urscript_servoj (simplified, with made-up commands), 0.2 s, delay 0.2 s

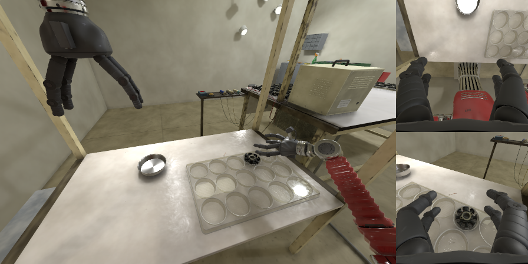R joints 18 42 24 99 82 -60 47, 618 -480 164, 84 40 -38, 45 -89 6, 94, tips 18 -55 147, 18 55 146, -18 55 146, -18 -55 146. L joints 133 24 -78 83 -65 115 -23, 516 105 462, 0 0 -100, 0 -100 0, 126, tips 18 74 147, 18 -74 147, -18 -74 147, -18 74 147. Torso joints 219. Camera 188 -24 561, 82 -23 -52, -26 -96 0
right: servoj([0.3118, 0.7374, 0.4163, 1.7257, 1.4239, -1.0535, 0.8189])
right: rq_move(65)
right: set_thumb([0.018, -0.055, 0.147])
right: set_index([0.018, 0.055, 0.146])
right: set_middle([-0.018, 0.055, 0.146])
right: set_ring([-0.018, -0.055, 0.146])
left: servoj([2.3149, 0.4242, -1.3600, 1.4438, -1.1367, 2.0133, -0.4026])
left: rq_move(0)
left: set_thumb([0.018, 0.074, 0.147])
left: set_index([0.018, -0.074, 0.147])
left: set_middle([-0.018, -0.074, 0.147])
left: set_ring([-0.018, 0.074, 0.147])
set_torso([0.219])

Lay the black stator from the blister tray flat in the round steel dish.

right: servoj([0.4006, 0.7091, 0.3126, 1.5115, 1.4373, -1.0421, 0.6953])
right: rq_move(66)
left: servoj([2.3152, 0.4239, -1.3600, 1.4431, -1.1361, 2.0141, -0.4026])
